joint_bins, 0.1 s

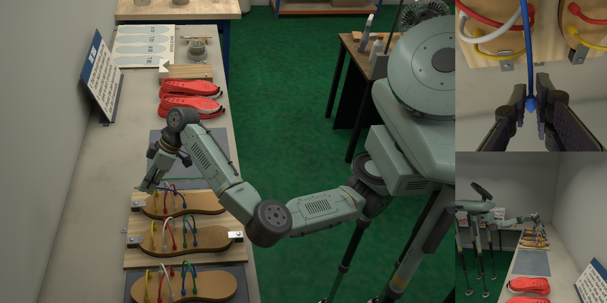R joints -29 100 72 87 -70 -100 -51, 864 -101 147, 47 15 -87, 0 99 16, 10. Torso joints 604. Base. Camera 736 752 1027, -9 -74 -66, -99 10 3

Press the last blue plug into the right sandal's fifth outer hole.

127 131 128 136 128 131 153 0 128 128 128 128
